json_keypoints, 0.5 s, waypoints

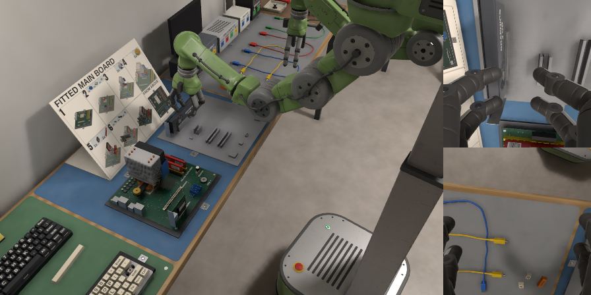R 479 -237 159, 0 0 -100, -34 94 0, 126, tips 18 -74 147, 18 74 147, -18 74 147, -18 -74 147. L 631 210 97, 10 3 -99, -98 -19 -10, 32, tips 19 24 147, 18 -24 147, -18 -24 146, -18 24 147. Base. Camera -148 957 930, 46 -56 -69, -78 -63 -2
{"right": {"points": [479.1, -236.5, 278.7, 504.0, -305.4, 158.9, 453.8, -168.2, 158.5], "thumb": [18.4, -73.8, 146.7], "index": [18.4, 73.6, 146.7], "middle": [-18.4, 73.6, 146.7], "ring": [-18.4, -73.6, 146.7]}, "left": {"points": [618.9, 207.0, 216.2, 605.5, 205.4, 94.1, 656.3, 215.2, 99.5], "thumb": [18.8, 23.8, 146.7], "index": [18.4, -24.2, 146.8], "middle": [-18.4, -24.3, 146.4], "ring": [-18.4, 23.8, 146.5]}, "base": [0.0, 0.0, 0.000]}

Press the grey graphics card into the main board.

{"right": {"points": [479.4, -236.5, 278.6, 504.2, -305.5, 158.7, 454.0, -168.3, 158.4]}, "left": {"points": [657.3, 191.3, 205.2, 647.0, 189.7, 82.9, 697.7, 199.9, 89.6], "thumb": [18.8, 23.9, 146.7], "index": [18.4, -24.3, 146.8], "middle": [-18.4, -24.5, 146.3], "ring": [-18.4, 23.6, 146.4]}}
